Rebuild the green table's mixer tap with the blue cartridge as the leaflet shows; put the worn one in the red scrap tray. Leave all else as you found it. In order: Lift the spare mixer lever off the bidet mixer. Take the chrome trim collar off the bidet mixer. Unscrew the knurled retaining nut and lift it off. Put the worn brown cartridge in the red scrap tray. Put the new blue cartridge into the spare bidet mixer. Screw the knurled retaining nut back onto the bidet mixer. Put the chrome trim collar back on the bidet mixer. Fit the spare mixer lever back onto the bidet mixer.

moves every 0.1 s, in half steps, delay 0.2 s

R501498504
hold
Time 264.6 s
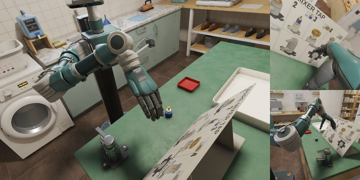C537 R499592350500600500554500416096t515488623i521606624m504606625r487607622l472604602e408577372

Ri501500500r500489501l500498501
Ri502500500m501500500r500458494l502476507
Rm502500500r502436467l506446496
Rm502500500r503447447l507438468
Ri501500500r502475452l504460454
hold
Rl501500485
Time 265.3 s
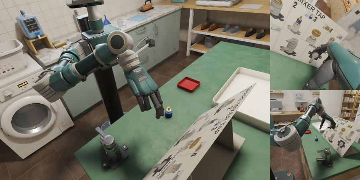C537 R499591350500600500554500416096t515488623i523606624m506606625r490540582l478542588e408577372

Rr500500498l501500497
R501494502l501500498
R501482502r500500499l500501497e500484500
R499464504e500468500
R499450504l500500498e500458500
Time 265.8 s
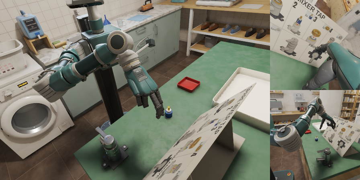C537 R499591350500600500554500416096t515488623i524605624m506606625r490540567l479539562e408575372

R501450504e500456500
R501452504e500456500
R501458502e500458500
R501464502e497462499
R501476502e497474499
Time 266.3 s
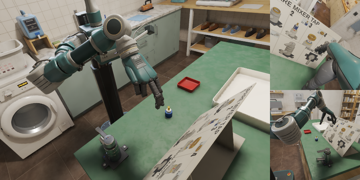C537 R499577350500600500554500416096t515488623i524605624m506606625r490540566l478539560e409563372

hold
R501500504
hold
hold
hold
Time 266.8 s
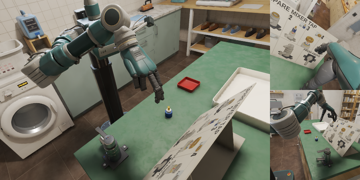C537 R499574350500600500554500416096t515488623i524605624m506606625r490540566l478539560e408560372

R482512497500514500500t500505501i500492501m500495500
R463530489500528500500t500510501i500486501m500489500
R446542482500538500500t500511501i500486501m500488500
R436544479498546501500t500513500i500489500m500488500
R427546476499552503500t500512500i500491500m500488500
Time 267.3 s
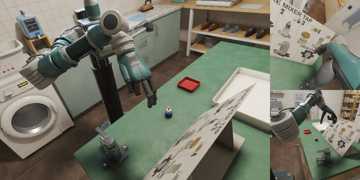C537 R491580348501600500538500407083t515497624i524593626m506597625r490540566l478539560e403562372

R424544472501552502500t500506500i500496500m500490500
R421544471501550502500t500506500i500496500m500495500
R421542471500548500500t500505500i500499500m500499500
R431540474500540500500t500515499i500494499m500496499r500500498l501500498e460500505
R443538479499532503500t500502500i500499500m500499500r501500500l501500500e466496505
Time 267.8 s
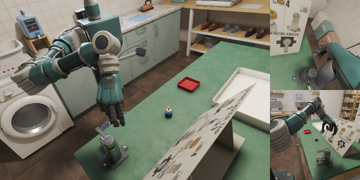C537 R470593339501600500491500400061t515509624i524584626m506585625r490540566l478539560e392567372

R457528485499524503500t500498500m500499500
R470522491501516502500r500500501
R484512497
R494504500500502500500
hold
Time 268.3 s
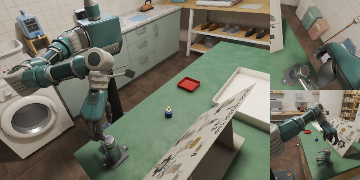C537 R460600334500600500471500404058t515510624i524583626m506583625r490540566l479539560e386568373

R501498504
hold
hold
R502498506
R502496506
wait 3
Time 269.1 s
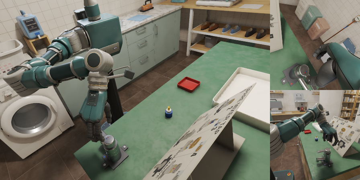C537 R460600335500600500471500404058t515510624i524583626m506583625r490540566l479539560e386568373

R502524506
R501550510
R501562510
R500560506
R499550504
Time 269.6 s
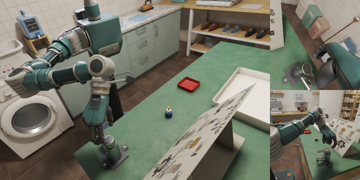C537 R460611336500600500471500404058t515510624i524583626m506583625r490540566l479539560e385571374

R501536504
R501518504
R501504504
hold
hold
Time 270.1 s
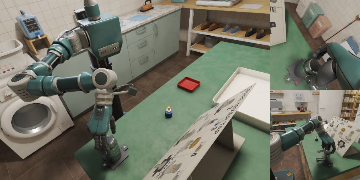C537 R460617336500600500471500404058t515510624i524583626m506583625r490540566l479539560e385575374

Rt500506500i500495500m500495500
hold
Rm500495500
Rt500504500i500495500m500495500
Rt500504500i500495500m500495500
Ri500495500m500495500
Rt500504500i500494500m500498500
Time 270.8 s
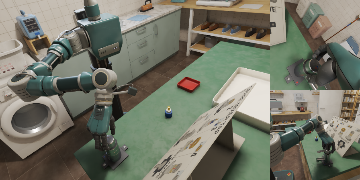C537 R460617336500600500471500404045t515517624i524577626m506577625r490540566l479539560e384575374

Rt500504500i500499500m500501500
Rt500504500
Rt500504500
Rt500505499i500495499m500496499
Rt501516496i499488497m500490497r500500498l500500498
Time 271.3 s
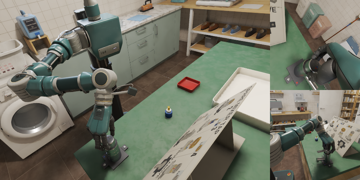C537 R460617336500600500471500404039t515521624i524574626m506576625r490540566l479539560e384575374

Rt502522493i498484496m500487496r500500497
Rt502526492i498484496m500487496l501500497
Rt502526492r500500497l501500497
Rt502527491i498483496m500487496r500500497
Rt503528491m500486496l500500498
Rr500500497l500500498
Rt503529491i498482496m500485496l500500498
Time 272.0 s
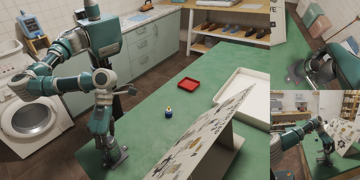C537 R460617336500600500471500404034t515524624i524572625m506574625r490540561l479539555e385575374

R501488504t503530489i498482495m500485495r500501497l500501498
R501472504t503531489l500501498
R510452505t503533487i497480494m499483494r500501498l500501498
R525448506t504534487r500501498
R550466511l500501499
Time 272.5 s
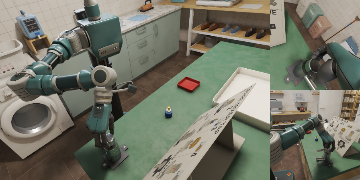C537 R460612336500600500471500404033t515524624i525572625m506573625r490540558l479540552e385573374

R576496515t504535486i497480494m500483494r499501499l500501499e572492489
R593520520t504536486i497479494r499502499e585488491
R597526521498500501500t504536485m500482494
R587538520
R569560517
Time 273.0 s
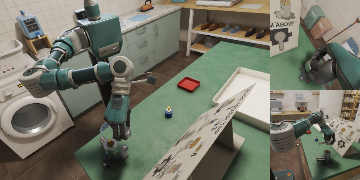C537 R481612340500600500471500404033t515524624i524572625m506573625r490542556l478542551e405570372

R544578513
R521588506
R506584504
R499572504
R499554504
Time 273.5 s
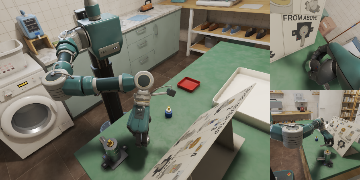C537 R492634342499600500471500404033t515524624i524572625m505573625r490543556l478542551e416579373

R501538504
R501520502
R501508502
hold
hold
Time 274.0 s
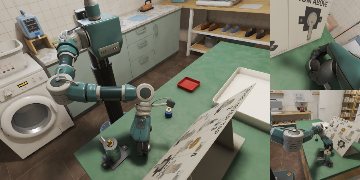C537 R492642342500600500471500404033t515524624i524572625m505573625r490543556l478542551e416583374

Rt502519495i498489498m500491498
Rt500499500i500499500m500499500
Ri500501500m500501500
Rt500499500i500501500m500501500
Rt500499500i500502500m500502500
Rt500498500i500503500m500503500
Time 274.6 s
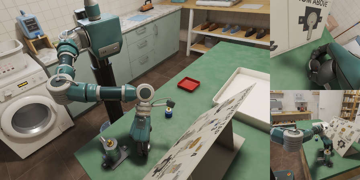C537 R492642342500600500471500404038t515521624i524574626m505575625r490543556l478542551e416583374

Rt500490500i500509500m500509500r500500503l500499503
Rt500485500i499513500m501514500r500499504
Rt500486500r500498507l501498506
Rt500492500m501506500
Rm501500500r500500504l500500503
Rm500499500r500500502l500500502
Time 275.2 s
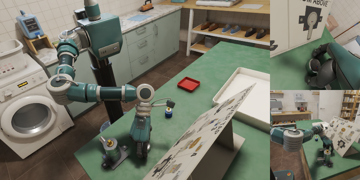C537 R492642342500600500471500404067t515506624i524587626m506589625r490541563l479539557e416584374

R499484503m500499500r500500502l500500502
R501460502
R501436502r500500502
R499418503500504500500r500499501
R485414499500518500500
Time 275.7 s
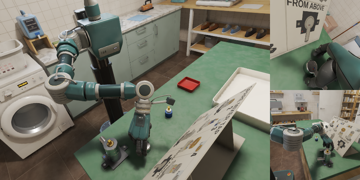C537 R492634342500600500471500404067t515505624i523588626m506588625r490541565l478540559e415580373

R465420495500540500500e501454496
R451438493500558500500e503440497
R444458491501566502500
R442470492501570502500
R442476492501570502500
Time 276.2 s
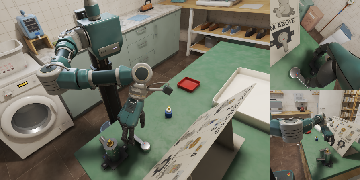C537 R482616340500600500436500423067t515505624i523588626m506588625r490540566l478540559e415567372

R442478492499570503500e504410507
R440474490498570501500e502414508
R440480490500570500500e497456505
R442500492501568502500e497482503
R456526493501552502500e503488503
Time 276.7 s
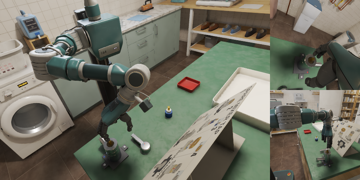C537 R466610337500600500402500478067t515505624i523588626m506588625r490540566l478540559e415553373

R479554499500528500500e509502501
R492562502e517506501
R499554504e517508501
R501532504
R499514504500500500500
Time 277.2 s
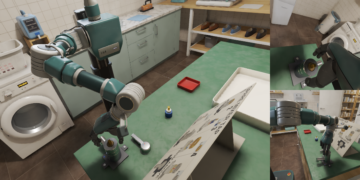C537 R460623336500600500400500504067t515505624i523588626m506588625r490540566l478540559e417552374

R499502503
hold
hold
Rt500506500i500496500m500495500
hold
Rm500495500
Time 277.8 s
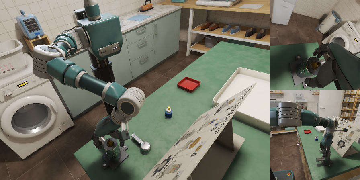C537 R460625336500600500400500504066t515506624i523587626m506588625r490540566l478540559e417553374

Rt500505500i500496500m500495500
Rt500504500i500496500m500495500
Rt500504500i500496500m500495500
Rt500504500i500495500m500495500
Rt500499500i500495500m500495500
Ri500495500m500499500
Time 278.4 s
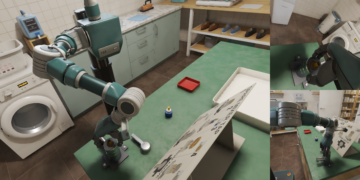C537 R460625336500600500400500504049t515514624i523579626m506578626r490540566l478540559e417553374

Rt500507500m500496499
Rt501524496i499491498m500490497r500501498l501500498
Rt503538489i499484496m499483494r500500497
Rt503540487i498481495m499481493l501500497
Rt503540487i498479495m499479493r500500497
Rr500500497l501500498
Rl500500498
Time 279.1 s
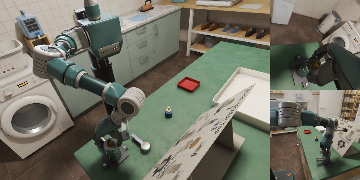C537 R460625336500600500400500504045t516517624i524577625m506577625r490540563l479540557e417553374

Rr500500497l500500498
hold
Rr500501497l500501498
R499498504
hold
Rr500501498l500501498
hold
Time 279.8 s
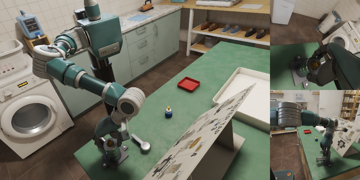C537 R460625336500600500400500504045t516517624i524577625m506577625r490541557l478541551e417553374

hold
R499480504r500502499
R499458504
R499436504
R502428508501504502500
R518440528501526502500e525466513
R535464549498550501500e540478512
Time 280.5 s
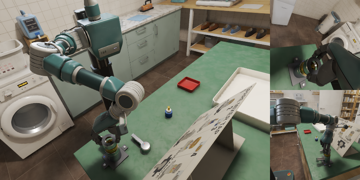C537 R459615336500600500400500504045t516517624i524577625m506577625r490543556l478541551e416547375

R545488565498564501500e535506505
R547508573500568500500e528520501
R545518574500570500500e523520499
R545516574500572500500
R546518575500572500500
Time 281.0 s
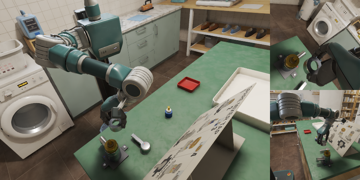C537 R470610353499600500418500558045t516517624i524577625m506577625r490543556l478541551e423546376

R546524575500570500500
R543542568501564497500
R536564558501556497500
R521582537500536500500
R508592516500514500500
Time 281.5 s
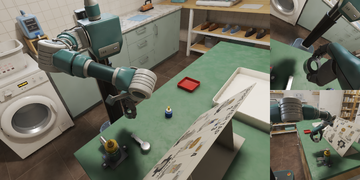C537 R481618369499600500462500593045t516517624i524577625m506577625r490543556l478541551e421552375

R502586508
R499570504t502540486
R499548504
R499532503499500498500
R501516502
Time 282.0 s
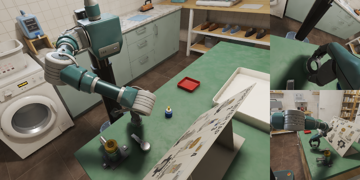C537 R483639372499600501473499596045t515517624i524577625m506577625r490543556l478541551e423563374

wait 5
R501502502
hold
hold
Rt502530492i498484497m500484496
Rt500511498i499495499m500494499
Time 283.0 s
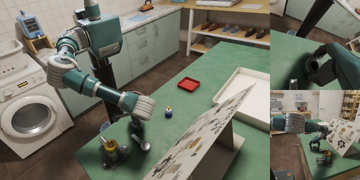C537 R483642372500600500473500596045t514517624i523577625m506577625r490543556l478541551e424564374

Rt500499500i500501500m500501500
Rt500499500i500501500m500501500
Rt500499500i500502500m500502500
Rt500499500i500502500m500502500
Rt500494500i500506500m500505500r500499501l500499501
Rt501491500i500508500m500508500r500499502
R501498504t501494500i500505500m500505500r500498506l500499504
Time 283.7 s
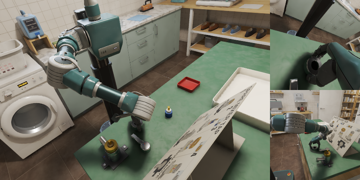C537 R483643372500600500473500596053t514513624i523581625m506581625r490543556l478541551e424564374

Rt501499500i500501500m501501500r500499504
R501494504i500498500r500497505l501499506
R501474502t500502500r500498504
R501448502m500499500l501499504
R498426501500502500500
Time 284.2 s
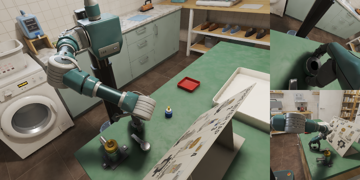C537 R483640372500600500473500596061t515509624i523584625m507585625r491539563l479539557e423563374

R497416497500508500500r500501501
R488420483500530500500r500501501l500500501
R477432468500552500500
R469452457500562500500r499501501
R469470456500566500500
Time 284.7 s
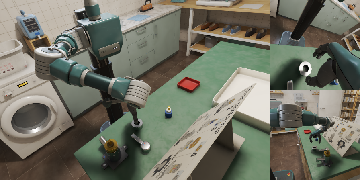C537 R481620368500600500494500600060t515509624i523584625m506584625r491540565l479539560e413553373

R470482455499568503500r500500501
R471484457499568503500
R471482457500568500500e433490507
R469482457499568498500e432484512
R469484457498568501500e435490513
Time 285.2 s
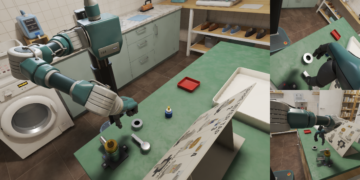C537 R472614355500600501555500584060t515509624i523584625m506584625r490540566l479539560e394550374

R469484456498568501500e438490516
R470484455498568501500
R471486457500568500500
R472500459498566501500e450508514
R473520463498560501500e455524511
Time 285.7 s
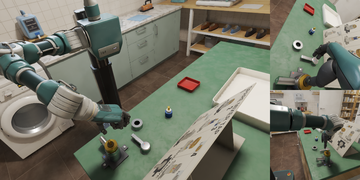C537 R463610341500600501594500533060t515509624i523584625m506584625r490540566l479539560e378546378

R482546477499538498500e473532502
R493564492499516498500e492534496
R501560502498504501500
R502544506
R502522506
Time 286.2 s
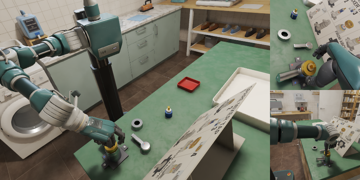C537 R459622335500600501600500503060t515509624i523584625m506584625r490540566l479539560e372553379

hold
hold
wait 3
R501496502
hold
hold
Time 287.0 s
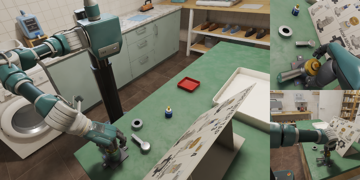C537 R460625335500600500600500503060t515509624i523584625m506584625r490540566l479539560e372554379

hold
R499498504500496500500t500505500i500495500m500495500
R499498504500492500500
R501500502500494500500t500505500i500495500m500495500
R501500502500496500500t500504500i500495500m500495500
Rt500504500i500495500m500495500
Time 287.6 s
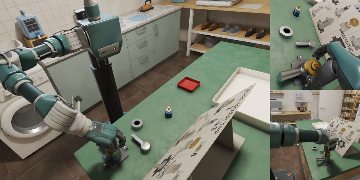C537 R459625335501600500600499507052t515513624i523580625m506580625r490540566l479539560e373555378

R501498504500498500500t500504500i500495500m500495500
R501498504500496500500t500499500i500495500m500495500
R501498504500488500500i500495500m500499500
R499498503500452500500t500505499i500499499m500498499
R498500501500414500500t500513498i500496499m500495498r500500498l500500498
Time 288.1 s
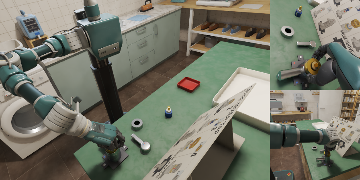C537 R460625335501600500599499512044t515514624i523573626m506574626r490540566l479539560e374555378

R501500502500394500500t501519497i499492498m500491497r500500497l501500497
R501498502500388500500t500518497i499490498m500490497
R501498502500388500500t500518497i499490498m500489497r500500497l501501497
R501498502500388500500r500500497
R501498502501386502500l500500498
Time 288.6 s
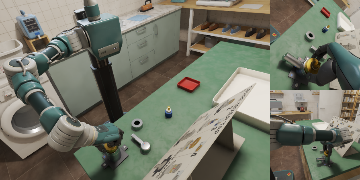C537 R459625335501600500557499582041t516518624i524574625m506575625r490540563l479539557e398562372

R501496502499386503500r500500497l500500498
R501496502499386503500e590492512
R501496502501386502500t499517497r500500497l500501498
R501496502500388500500
R501496502498388501500
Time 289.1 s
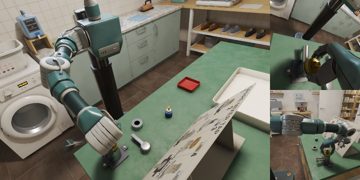C537 R459625335501600501456500590041t516518624i524574625m506575625r491540559l479540554e422562374

R501496502498386501500r499501499l500501498
R501496502498386501500
R501496502500386500500e463452502
R501496502500386500500r500501499
R501498504500386500500
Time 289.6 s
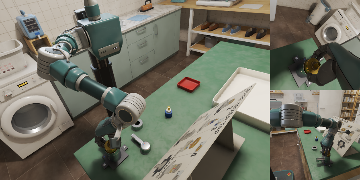C537 R459625335500600501400500494041t516518624i524573625m506574625r490541557l478541551e416551374

R501498504499386498500e422480500
R501498504499386498500r500502499e406496502
R502498506499386498500
R502498506501386497500e387524510
R502498506501388497500
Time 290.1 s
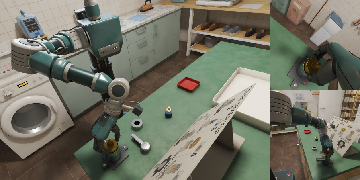C537 R460625335500600500448500415041t516518624i524573625m506574625r490542556l478541551e395546375

R500500506499390498500
R500500506499396498500
R500498506499428496500
R500498506499468496500
hold
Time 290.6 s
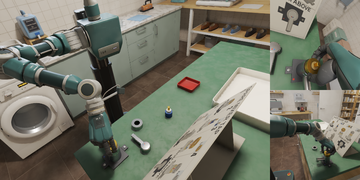C537 R459625335499600500543500409041t516518624i524573625m506574625r490543556l478541551e371551379

hold
R501498504502504499500t500516497i499491499m500491498
R501500504502508499500t500507499i499496500m500496499
R499500504499508498500t501500500i500501500m500501500e497514499
R499500504500514500500t501499500e497522497
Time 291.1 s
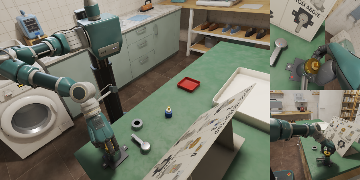C537 R460625335500600500548500412041t515518624i524573625m506575625r490543556l478541551e371551379

R499500504500550500500t501498500i500502500m500501500e523524486
R501500504500590500500t500497500i500502500m500501500
R503498501498610501500t500496500i500503500m500503500
R503498501499614503500t500494500i499506500m500507500r500498504l500500503
R501498502499614503500m500506500r500499504l500499503e609492481
